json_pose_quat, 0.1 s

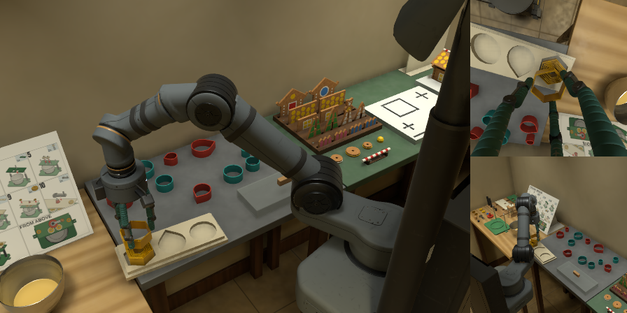R 554 307 84, 0 0 -100, -69 72 0, 69. Base. Camera -233 677 944, 59 -53 -61, -68 -73 -2
{"arm": {"position": [0.554, 0.307, 0.084], "rotation": [0.002, -0.371, 0.929, 0.001], "gripper": 0.069}, "base": [0.000, 0.000, 0.000]}

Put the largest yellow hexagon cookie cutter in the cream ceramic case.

{"arm": {"position": [0.535, 0.316, 0.075], "rotation": [-0.002, -0.371, 0.928, 0.002], "gripper": 0.066}}
